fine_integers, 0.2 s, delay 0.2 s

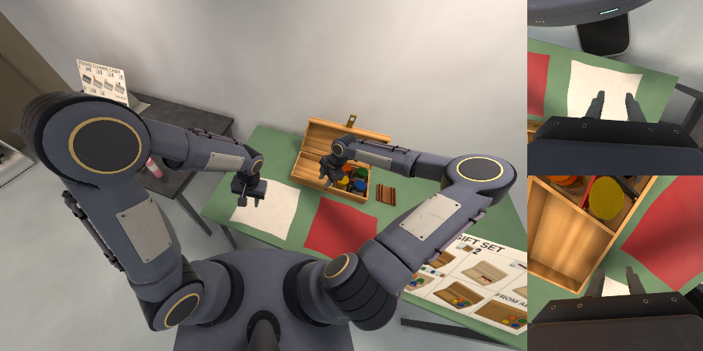R 477 -275 121, -1 4 -100, -96 -29 0, 38. L 334 48 200, -8 3 -100, 23 97 1, 38. Base. Head 0 55. Camera 45 -1 788, 57 0 -82, 0 -100 0
47693,-27499,12121,-24991,18587,591,3814,33436,4800,20003,-3531,-30412,-248,3797,0,0,0,-17,9612

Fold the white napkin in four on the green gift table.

47792,-21798,10797,-28465,12949,326,3814,30235,-4288,14159,-4437,-29675,-273,3797,-1,0,2,-19,9609
